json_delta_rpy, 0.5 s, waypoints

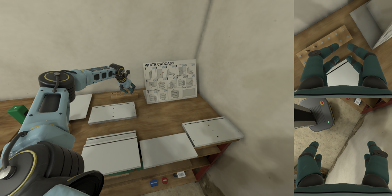R 346 -225 192, 0 0 -100, 97 -24 0, 112, tips 19 -66 131, 19 66 131, -19 66 131, -19 -66 131. L 592 561 102, 45 9 -89, 26 -96 3, 19, tips 19 18 131, 19 -17 131, -19 -17 131, -19 17 131. Base. Head 37 38. Camera 123 53 559, 63 47 -61, 60 -80 0

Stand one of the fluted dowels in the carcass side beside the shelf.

{"right": {"position": {"x": 0.1, "y": 0.3, "z": -0.1}, "thumb": {"thumb_x": 0.0, "thumb_y": -0.3, "thumb_z": 0.1}, "index": {"index_x": 0.0, "index_y": 0.4, "index_z": -0.2}, "middle": {"middle_x": 0.0, "middle_y": 0.5, "middle_z": -0.2}, "ring": {"ring_x": 0.0, "ring_y": -0.4, "ring_z": -0.2}}, "left": {"position": {"x": -16.5, "y": 81.3, "z": -12.4}, "rotation": {"roll": 2.6, "pitch": -1.8, "yaw": 0.6}, "thumb": {"thumb_x": 0.0, "thumb_y": -0.6, "thumb_z": 0.0}, "index": {"index_x": 0.0, "index_y": -0.4, "index_z": 0.1}, "middle": {"middle_x": 0.0, "middle_y": -0.4, "middle_z": 0.1}, "ring": {"ring_x": 0.0, "ring_y": 0.2, "ring_z": 0.3}}, "base": {"forward": -0.1, "left": -0.1, "turn_left": 0.0}}
